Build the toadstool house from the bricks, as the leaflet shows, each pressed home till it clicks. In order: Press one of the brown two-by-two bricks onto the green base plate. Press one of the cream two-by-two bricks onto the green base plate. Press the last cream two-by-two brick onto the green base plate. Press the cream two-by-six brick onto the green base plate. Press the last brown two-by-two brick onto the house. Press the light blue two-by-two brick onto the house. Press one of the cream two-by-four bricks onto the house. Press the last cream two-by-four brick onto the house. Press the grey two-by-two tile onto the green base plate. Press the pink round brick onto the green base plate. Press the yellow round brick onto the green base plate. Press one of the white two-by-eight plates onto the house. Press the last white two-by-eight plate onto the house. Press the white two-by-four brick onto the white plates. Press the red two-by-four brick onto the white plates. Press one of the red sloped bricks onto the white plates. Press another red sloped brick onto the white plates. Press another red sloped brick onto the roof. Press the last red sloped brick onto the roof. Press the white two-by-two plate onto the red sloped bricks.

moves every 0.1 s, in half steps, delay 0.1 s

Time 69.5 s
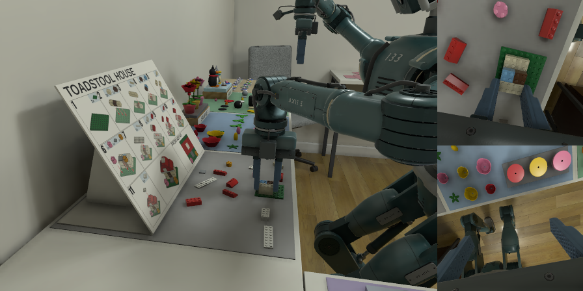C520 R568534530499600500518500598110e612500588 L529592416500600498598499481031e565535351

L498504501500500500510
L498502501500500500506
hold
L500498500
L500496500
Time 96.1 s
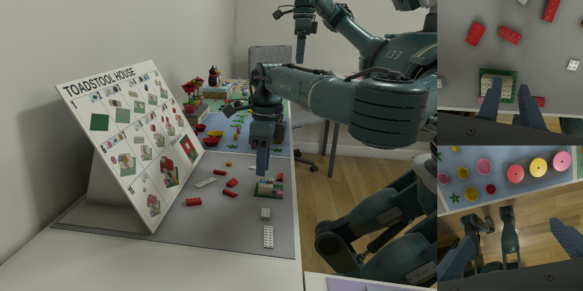C520 R568534530500600500518500598110e612499588 L525587432499600500536500593025e553532365

L443506593500520500500
L444508590502522499500
L454516575502522501500
L467522553501520502500
L482516526
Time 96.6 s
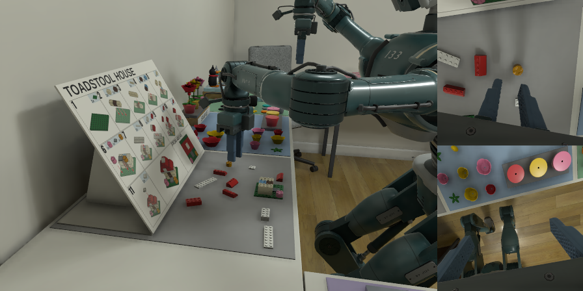C520 R568534530500600500518500598110e612499588 L512589453500600500552500586025e543533384

L494506508
hold
hold
hold
L500500500500502500500
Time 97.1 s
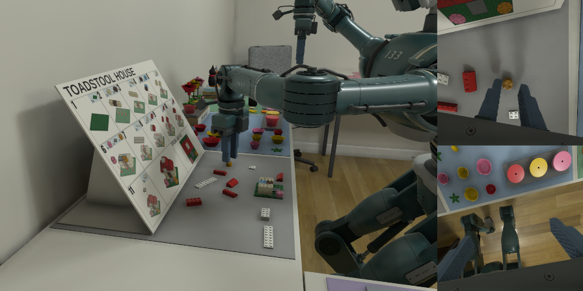C520 R568534530500600500518500598110e612499588 L510591457499600500556500583025e541534388

hold
L499500498
hold
hold
hold
L497504497
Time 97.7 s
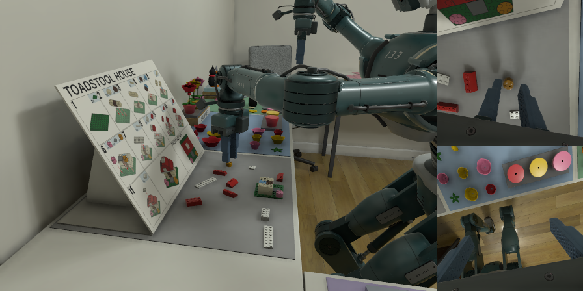C520 R568534530500600500518500598110e612499588 L510591456500600500556500583025e541534388

L496510495
L499514496
L499516498
hold
L500504500
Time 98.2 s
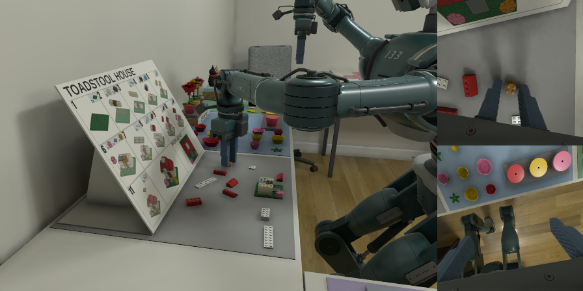C520 R568534530500600500518500598110e612499588 L509594456500600500557500582025e542536388

L500500500502500499475
Le499492498
hold
hold
L500496500
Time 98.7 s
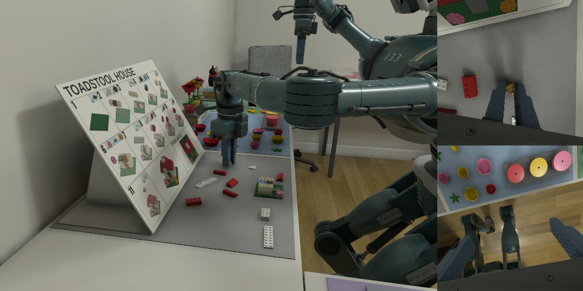C520 R568534530500600500518500598110e612500588 L509594456500600501557499583014e542535387

L500482500
L503464497500498500500
L516460483498490501500
L533466464498482501500
L550480447500480500500
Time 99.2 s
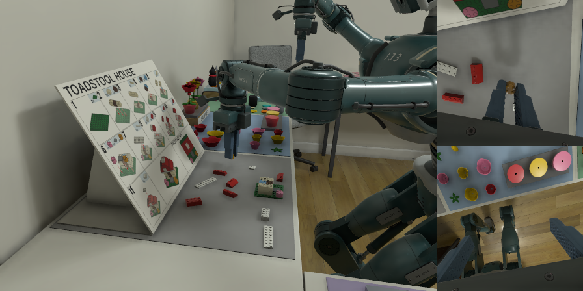C520 R568534530500600500518500598110e612500588 L511587453499600500552500585014e542532385

L559492438500478500500
L563500435500478500500
L565504434499478498500
L565506434499478498500e548498433
L563506435499480498500e554498431
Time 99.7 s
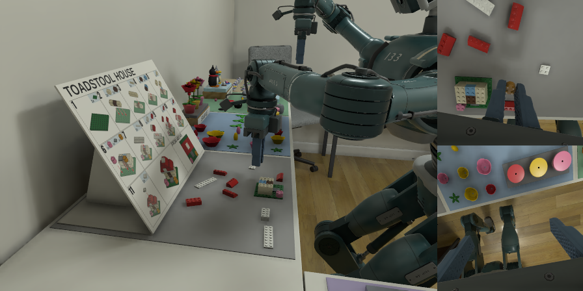C520 R568534530500600500518500598110e612500588 L528586436499600500534500594014e552532367

L553506446500480500500e548502447
L540508458500480500500
L523506477499488498500
L507500494499496498500
L500500500
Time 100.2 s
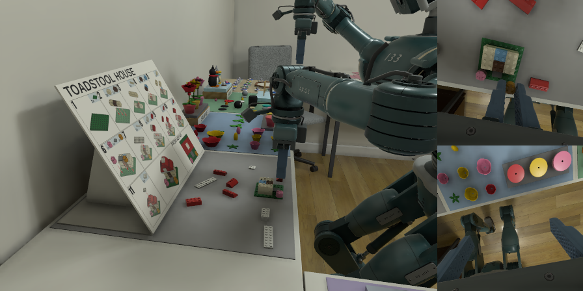C520 R568534530500600500518500598110e612500588 L539587425499600501519499598014e563532353

hold
L500502500
L502510501
L503518503
L502524501
L499524498
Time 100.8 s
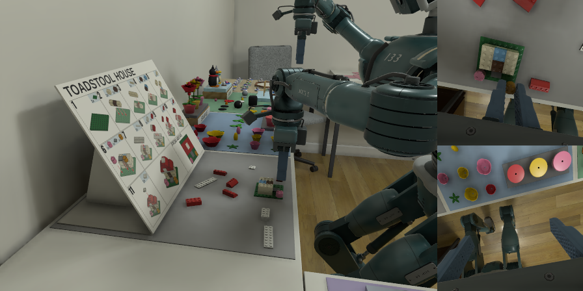C520 R568534530500600500518500598110e612500588 L539590425500600500519500598014e563533354

L499518498502500499500
L498510501
L499504504
L500500506
L500500500
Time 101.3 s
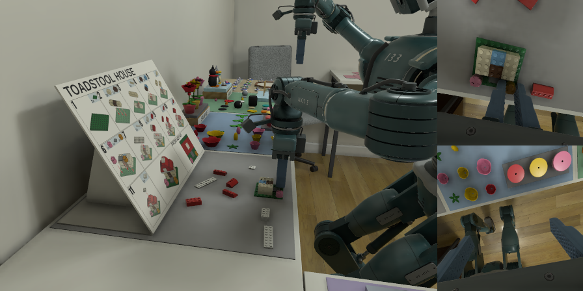C520 R568534530500600500518500598110e612500588 L539593426500600501519499598014e563535354

L498500494
L499500498
L499500504
L499500502
L499502496
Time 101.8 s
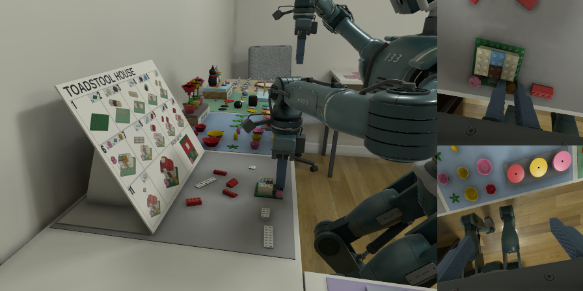C520 R568534530500600500518500598110e612500588 L539593426500600501519499598014e563535354

L501508496
L501514498
L502518499
L502522499
hold
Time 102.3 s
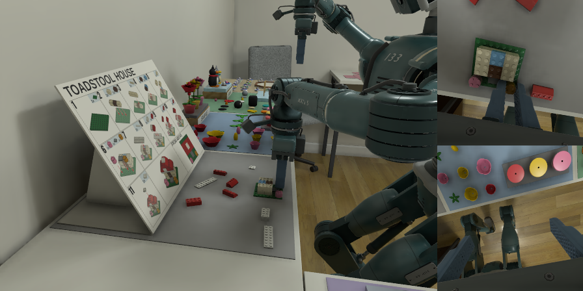C520 R568534530499600500518500598110e612500588 L539594425499600501519499598014e563535353

L501522498
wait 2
L501512498
L501502498499500498510
L502500499499500498507
hold
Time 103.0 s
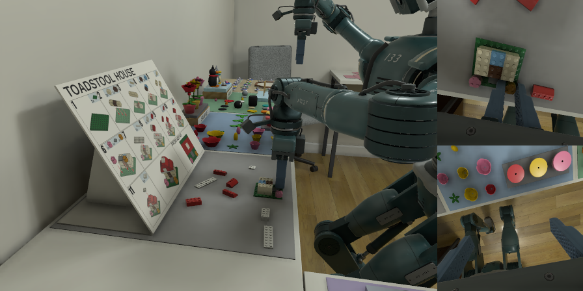C520 R568534530500600500518500598110e612501588 L539594425500600501519499598020e563535354

hold
L500496500
L500476500
L494458500500502500540
L469464502501512502540
